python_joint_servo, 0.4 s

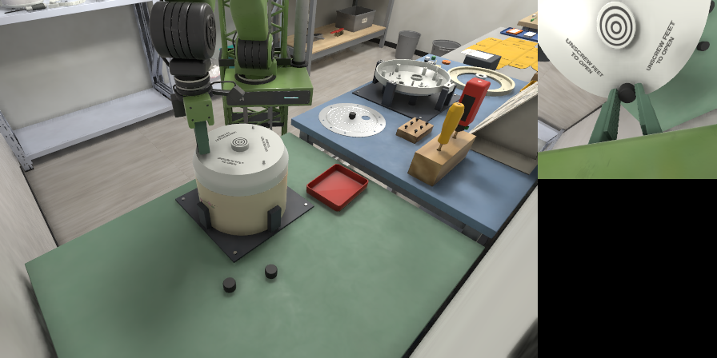R joints 10 29 107 0 44 -115, 775 -124 179, 0 0 -100, 97 26 0, 25. Torso joints 568. Base. Camera 1347 -14 585, -75 4 -66, 5 100 0
arm.servo_j([0.172, 0.508, 1.874, -0.002, 0.760, -2.003])
arm.gripper.move(0.025)
torso.move(0.568)
base.move(0.000, 0.000, 0.000)

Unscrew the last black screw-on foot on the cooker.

arm.servo_j([0.172, 0.508, 1.875, -0.002, 0.759, -2.671])
arm.gripper.move(0.015)
